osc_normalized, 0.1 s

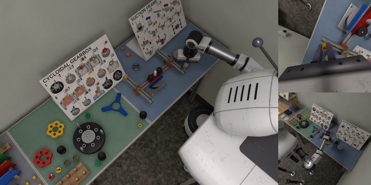R 523 -289 178, 0 0 -100, 77 64 0, 16. Base. Camera 217 385 1227, 31 -33 -89, -71 -71 1

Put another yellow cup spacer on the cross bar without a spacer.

[0.000, 0.001, -0.052, 0.000, 0.000, 0.000, 1.00, 0.000, 0.000, 0.000]
